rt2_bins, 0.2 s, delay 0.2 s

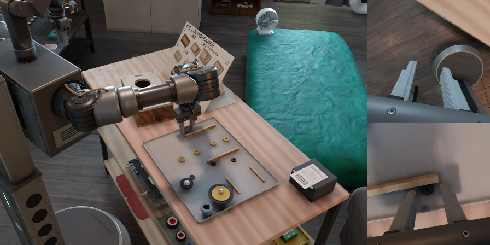R 522 -272 830, 0 0 -100, -96 29 0, 35. L 402 400 1053, 0 0 -100, -3 -100 0, 36. Base. Camera -399 -1089 1892, 57 52 -64, 68 -74 1

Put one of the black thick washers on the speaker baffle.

0 128 128 124 128 128 128 174 128 128 128 128 128 128 171 128 128 128
